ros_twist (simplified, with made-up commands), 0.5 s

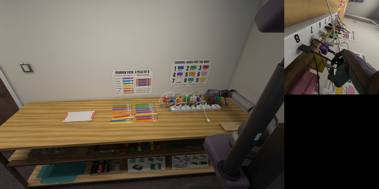R 778 -133 122, 90 7 -44, -8 100 0, 2, tips 16 34 106, 19 57 109, 6 45 63, -10 43 56, -22 42 51. Base. Camera -380 530 823, 85 0 -52, 0 -100 0

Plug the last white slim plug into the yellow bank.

twist: {linear: {x: -0.001, y: 0.000, z: 0.001}, angular: {x: 0.00, y: 0.00, z: 0.00}}
gripper: {position: 0.000}
thumb: {thumb_x: -0.001, thumb_y: -0.010, thumb_z: 0.007}
index: {index_x: -0.002, index_y: 0.008, index_z: 0.007}
middle: {middle_x: 0.000, middle_y: 0.000, middle_z: 0.000}
ring: {ring_x: 0.000, ring_y: 0.000, ring_z: 0.000}
little: {little_x: -0.001, little_y: 0.002, little_z: -0.002}
cmd_vel: {linear: {x: 0.000, y: 0.000}, angular: {z: 0.000}}
